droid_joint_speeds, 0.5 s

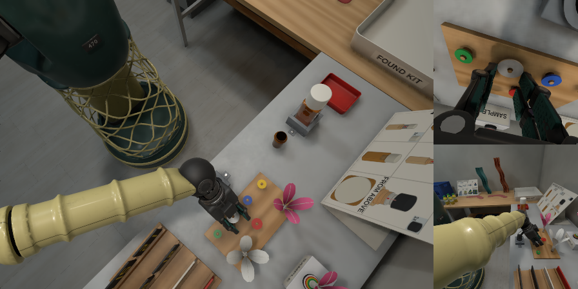R joints 106 32 59 104 63 56 -95, 850 -84 46, 53 0 -85, 1 100 1, 37. Torso joints 582. Camera 860 -122 784, -26 22 -94, 74 67 -5

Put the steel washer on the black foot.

[0.09, 0.03, 0.05, 0.15, 0.05, 0.11, 0.05, 0.70, 0.002]
